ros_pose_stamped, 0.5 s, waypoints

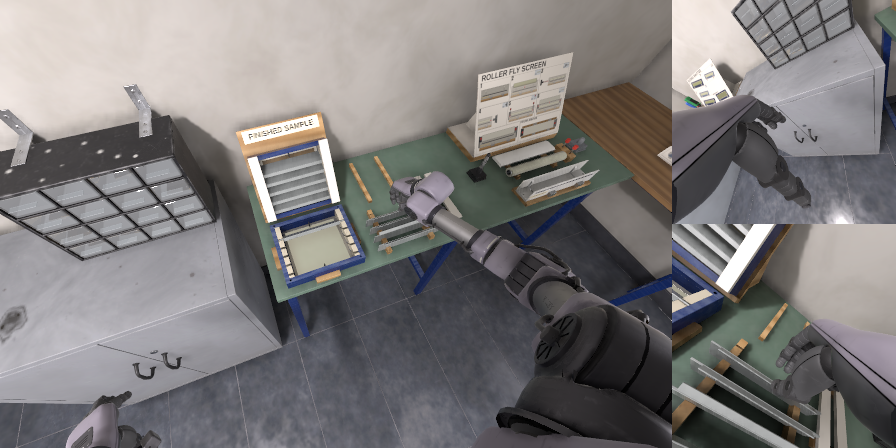R 437 -619 88, -1 0 -100, 90 -44 -1, 18, tips 15 30 125, 22 63 125, 5 63 126, -11 40 66, -27 38 59. L 469 222 217, 0 0 -100, -100 0 0, 96, tips 15 12 123, 26 -105 124, 5 -106 125, -16 -106 122, -40 -102 103. Base. Head -48 58. Camera 206 -51 887, 35 -39 -85, -74 -67 0
right_pose: {position: {x: 0.4367, y: -0.6185, z: 0.0875}, orientation: {x: -0.849, y: -0.528, z: 0.002, w: 0.003}}
right_gripper: {position: 0.0182}
right_thumb: {thumb_x: 0.0149, thumb_y: 0.0300, thumb_z: 0.1246}
right_index: {index_x: 0.0219, index_y: 0.0633, index_z: 0.1253}
right_middle: {middle_x: 0.0050, middle_y: 0.0631, middle_z: 0.1256}
right_ring: {ring_x: -0.0113, ring_y: 0.0400, ring_z: 0.0658}
right_little: {little_x: -0.0270, little_y: 0.0376, little_z: 0.0594}
left_pose: {position: {x: 0.4690, y: 0.2218, z: 0.2169}, orientation: {x: 0.707, y: -0.707, z: 0.000, w: 0.000}}
left_gripper: {position: 0.0960}
left_thumb: {thumb_x: 0.0150, thumb_y: 0.0120, thumb_z: 0.1231}
left_index: {index_x: 0.0259, index_y: -0.1054, index_z: 0.1244}
left_middle: {middle_x: 0.0050, middle_y: -0.1062, middle_z: 0.1253}
left_ring: {ring_x: -0.0161, ring_y: -0.1064, ring_z: 0.1217}
left_little: {little_x: -0.0397, little_y: -0.1020, little_z: 0.1032}
base: {forward: 0.0000, left: 0.0000, turn_left: 0.000}
head: {pan: -0.838, tilt: 1.013}

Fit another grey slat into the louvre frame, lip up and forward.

right_pose: {position: {x: 0.4365, y: -0.6219, z: 0.0431}, orientation: {x: -0.856, y: -0.517, z: 0.001, w: 0.000}}
right_gripper: {position: 0.0181}
right_thumb: {thumb_x: 0.0150, thumb_y: 0.0297, thumb_z: 0.1246}
right_index: {index_x: 0.0221, index_y: 0.0630, index_z: 0.1253}
right_ring: {ring_x: -0.0113, ring_y: 0.0400, ring_z: 0.0659}
right_little: {little_x: -0.0274, little_y: 0.0375, little_z: 0.0588}
left_pose: {position: {x: 0.4692, y: 0.2216, z: 0.2170}, orientation: {x: 0.707, y: -0.707, z: 0.000, w: 0.000}}
base: {forward: 0.0000, left: -0.0001, turn_left: 0.000}
head: {pan: -0.836, tilt: 1.013}
